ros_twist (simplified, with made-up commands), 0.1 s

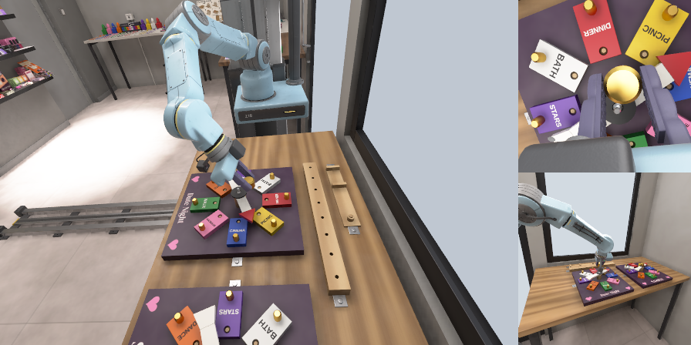R 710 -24 94, 9 56 -82, 99 -14 1, 29. Base. Camera 1169 35 471, -78 -6 -62, 1 99 -10

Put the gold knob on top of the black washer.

twist: {linear: {x: -0.038, y: -0.067, z: -0.043}, angular: {x: 0.02, y: 0.03, z: 0.37}}
gripper: {position: 0.018}
cmd_vel: {linear: {x: 0.000, y: 0.000}, angular: {z: 0.00}}
